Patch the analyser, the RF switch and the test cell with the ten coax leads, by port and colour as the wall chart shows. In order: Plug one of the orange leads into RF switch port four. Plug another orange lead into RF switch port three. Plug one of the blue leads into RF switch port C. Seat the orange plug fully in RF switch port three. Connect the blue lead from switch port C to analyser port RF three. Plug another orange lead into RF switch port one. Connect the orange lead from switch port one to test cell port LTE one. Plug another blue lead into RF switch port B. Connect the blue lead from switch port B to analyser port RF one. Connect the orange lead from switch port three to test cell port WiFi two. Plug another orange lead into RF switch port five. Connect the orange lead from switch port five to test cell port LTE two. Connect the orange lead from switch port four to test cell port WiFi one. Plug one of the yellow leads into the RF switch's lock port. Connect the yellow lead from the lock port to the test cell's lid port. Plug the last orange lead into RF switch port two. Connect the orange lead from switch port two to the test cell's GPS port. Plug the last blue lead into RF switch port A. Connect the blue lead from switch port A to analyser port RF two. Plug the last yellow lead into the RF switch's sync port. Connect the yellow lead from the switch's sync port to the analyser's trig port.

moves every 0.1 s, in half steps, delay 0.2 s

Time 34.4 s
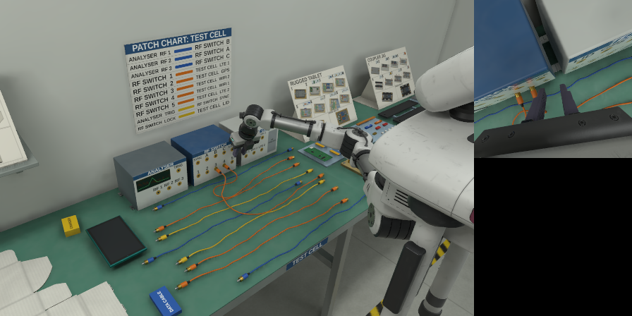C532 R510695572481591538590500545028e605652516

R591500566501530498500
R589504565500530500500
R591506566500530500500
R589512565500530500500
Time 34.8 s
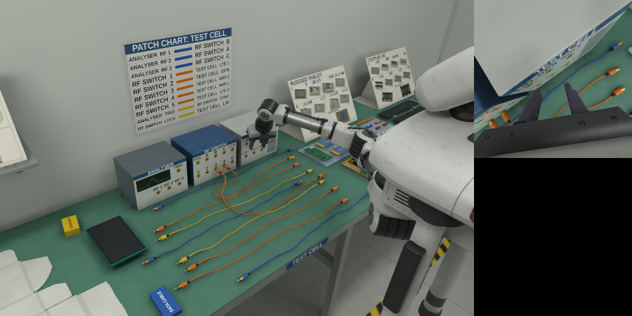C532 R529695586490591541597500524045e612653515

R589516565500530500500
R587520565500530500500e504484501
R584524562501528498500e499484502
R575528555501522498500e497498500
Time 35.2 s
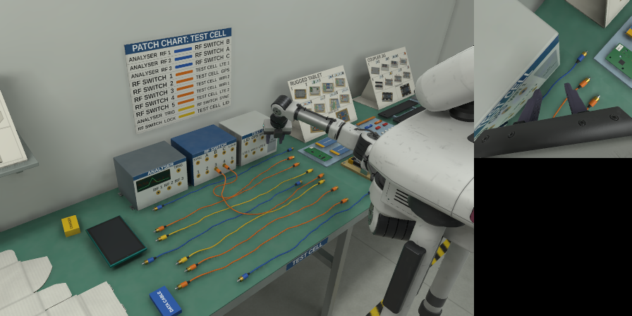C532 R548697600499591542600501502045e615655515

R559534541500516500500
R540530530
R524524518
R512514508
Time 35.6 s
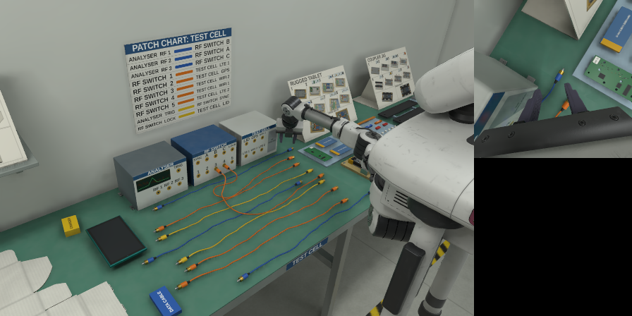C532 R563703612506591542599500485045e615654515

hold
R500500500
hold
hold
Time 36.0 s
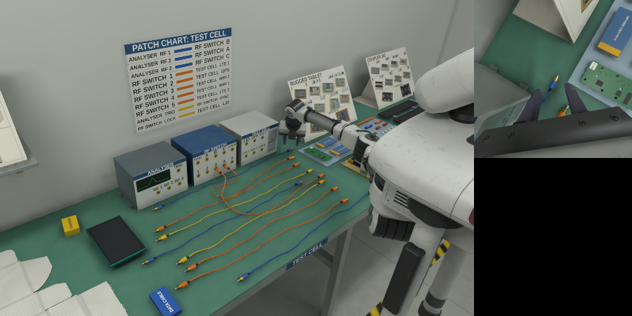C532 R567706614506591542599500485045e615656515

hold
R502514507500508500500
R507530514500514500500
R507542517500514500500
R508542515501512498500
R506536511
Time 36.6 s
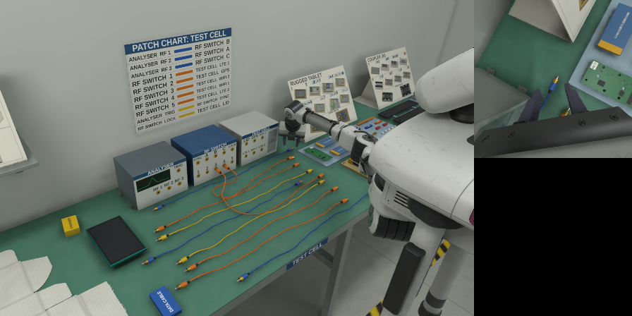C532 R567709615508591541598500480045e612657515

R502528507500504500500
R502516504
hold
R500514503500498500460
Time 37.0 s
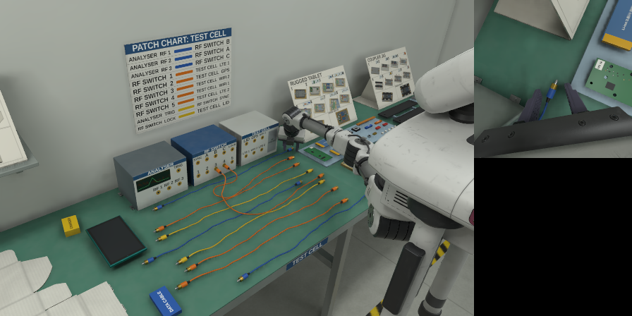C532 R568716618511590541597500474045e607660516

R500514503499498502460
R502514501499500502460
hold
hold
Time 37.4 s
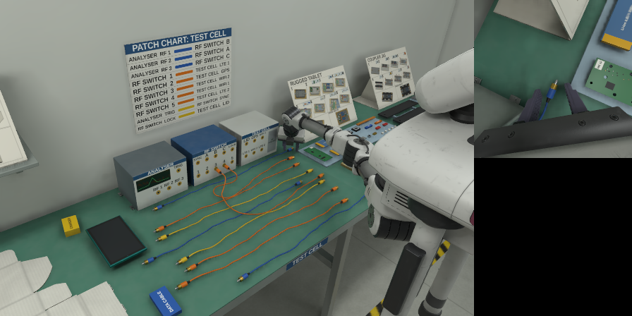C532 R568716618512590541597499474045e607661516

R496512505500498503468
hold
hold
hold
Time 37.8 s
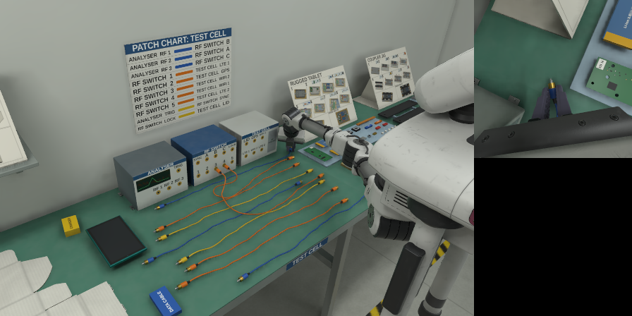C532 R568717618512591541596500474013e607661516

hold
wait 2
R500484497
R498462493
R496428486500498500500e525460498
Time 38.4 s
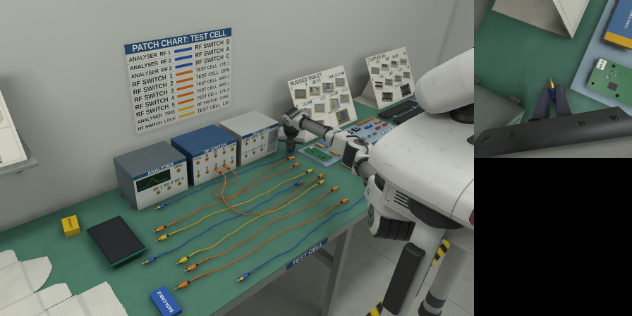C532 R568717618511591541597500474013e607661516

R490408478500496500500e528450498
R476406463500488500500e535452496
R460418449500478500500
R445434436500470500500
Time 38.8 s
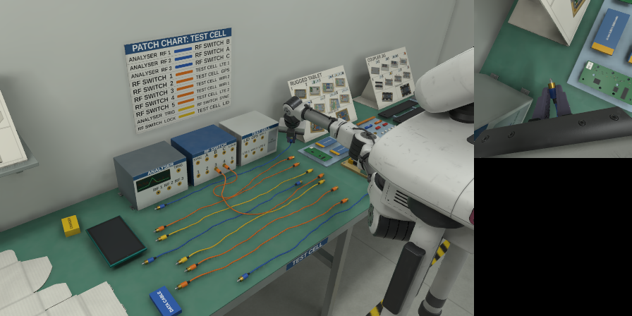C532 R566702614510590541597500476013e611654516

R434446426499466502500
R425464421497466500500e520484496
R421478420498464499500e510484498
R417488422500464500500e503494500
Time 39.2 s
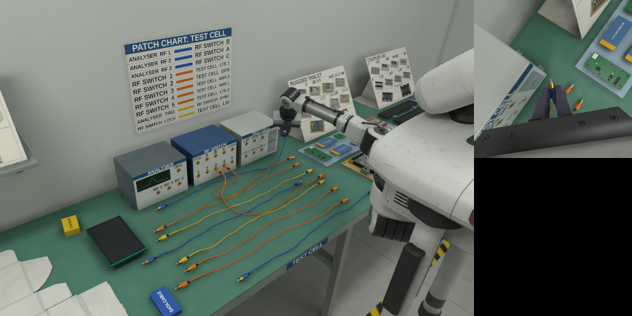C532 R554688600501590543600500498013e619649514

R415494421499464502500e496502502
R414498419499466502500e489506504
R414504422499466502500e483506504
R413510424500464500500e473506506
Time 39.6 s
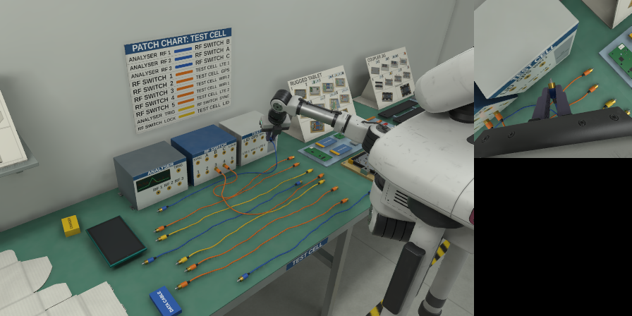C532 R537686584490590542597500523013e621647514

R413514426498464499500e472510505
R410514429500466500500e462512507
R412518434499468502500e461512505
R418520445499472502500e452512506
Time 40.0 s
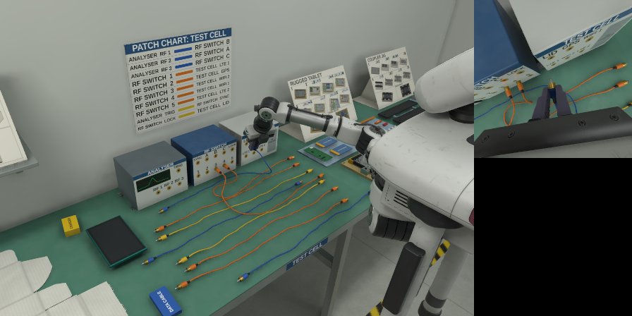C532 R519688568481591538588500547013e616648515

R428520458500480500500e451512505
R443514480500488500500e455506503
R463512497
R483506504
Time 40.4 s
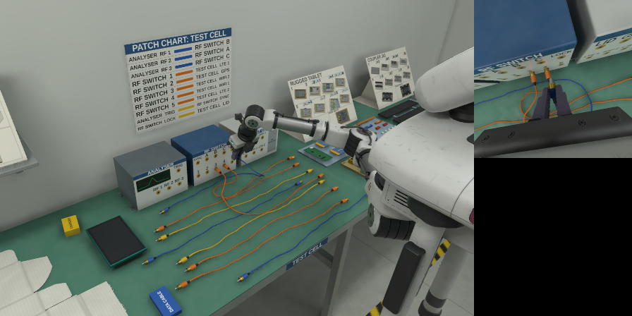C532 R502692557474591533579500562013e607651516

R494502500
R500500500
hold
hold
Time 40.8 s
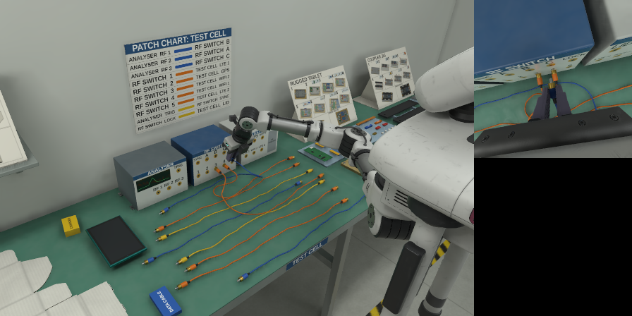C532 R499693557474591533578500563013e602651516

hold
hold
hold
R497500513
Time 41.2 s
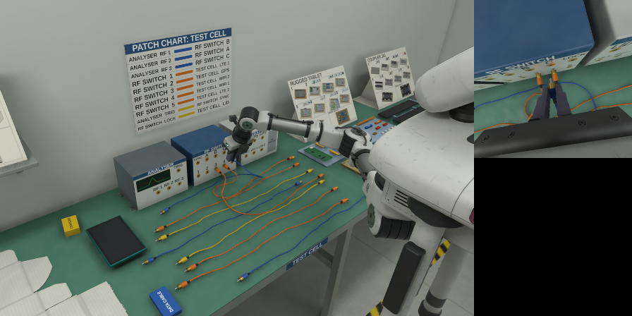C532 R499693557474591533578500563013e602651516

R493498523
R488498526
R486498522
R486500522
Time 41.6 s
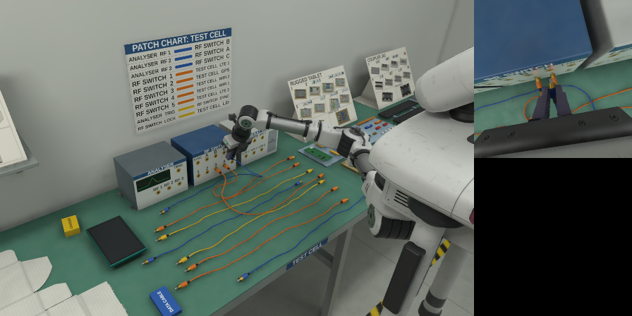C532 R498693560474591533578500563013e601651516

R486500519
R486502519
R486502519
R487502518
